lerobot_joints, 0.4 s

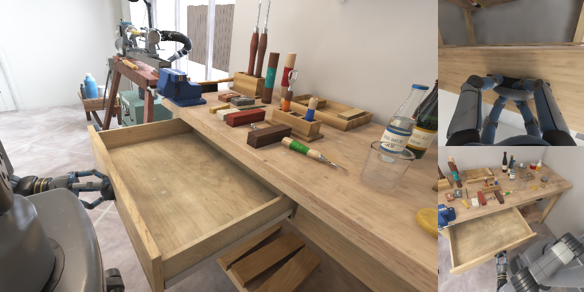R joints -96 84 83 -63 93 124, 193 291 772, 93 -36 -5, 28 64 72, 22, tips 0 -27 123, 12 0 118, 0 8 118, -11 0 122. Torso joints 175. Camera 132 -266 1177, 54 70 -47, 81 -58 7
{"j1.pos": -96.3, "j2.pos": 84.1, "j3.pos": 82.6, "j4.pos": -62.8, "j5.pos": 93.1, "j6.pos": 124.1, "grip.pos": 17, "thumb_x.pos": 0.0, "thumb_y.pos": -26.8, "thumb_z.pos": 122.8, "index_x.pos": 11.7, "index_y.pos": 0.0, "index_z.pos": 117.7, "middle_x.pos": 0.0, "middle_y.pos": 8.4, "middle_z.pos": 118.3, "ring_x.pos": -11.3, "ring_y.pos": 0.0, "ring_z.pos": 121.7, "t1.pos": 175.4}

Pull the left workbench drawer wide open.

{"j1.pos": -96.3, "j2.pos": 82.7, "j3.pos": 82.6, "j4.pos": -60.2, "j5.pos": 92.0, "j6.pos": 122.8, "grip.pos": 29, "thumb_x.pos": 0.0, "thumb_y.pos": -34.2, "thumb_z.pos": 122.4, "index_x.pos": 20.9, "index_y.pos": 0.0, "index_z.pos": 119.1, "middle_x.pos": 0.0, "middle_y.pos": 19.4, "middle_z.pos": 119.7, "ring_x.pos": -21.3, "ring_y.pos": 0.0, "ring_z.pos": 121.7, "t1.pos": 175.4}
